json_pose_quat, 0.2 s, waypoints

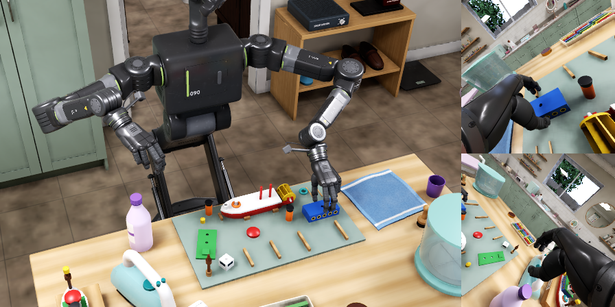R 500 -307 303, 31 15 -94, 85 41 34, 42, tips 15 18 125, 24 75 125, 7 75 125, -10 40 66, -22 39 59. L 578 212 52, 28 -10 -95, -96 -4 -28, 65, tips 15 -7 124, 24 -86 126, 6 -87 125, -10 -40 66, -21 -39 60. Base. Camera 1788 -594 1429, -71 29 -64, 37 93 1
{"right": {"position": [0.500, -0.307, 0.303], "rotation": [0.091, 0.525, 0.833, 0.146], "gripper": 0.042, "thumb": [0.015, 0.018, 0.125], "index": [0.024, 0.075, 0.125], "middle": [0.007, 0.075, 0.125], "ring": [-0.010, 0.040, 0.066], "little": [-0.022, 0.039, 0.059]}, "left": {"position": [0.578, 0.212, 0.052], "rotation": [0.065, -0.707, 0.690, -0.138], "gripper": 0.065, "thumb": [0.015, -0.007, 0.124], "index": [0.024, -0.086, 0.126], "middle": [0.006, -0.087, 0.125], "ring": [-0.010, -0.040, 0.066], "little": [-0.021, -0.039, 0.060]}, "base": [0.000, 0.000, 0.000]}

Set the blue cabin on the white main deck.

{"right": {"little": [-0.022, 0.039, 0.060]}, "left": {"position": [0.578, 0.212, 0.036], "rotation": [0.066, -0.707, 0.690, -0.139], "gripper": 0.058, "thumb": [0.015, -0.011, 0.124], "index": [0.024, -0.084, 0.126], "middle": [0.006, -0.084, 0.125], "ring": [-0.010, -0.040, 0.067], "little": [-0.021, -0.040, 0.059]}}
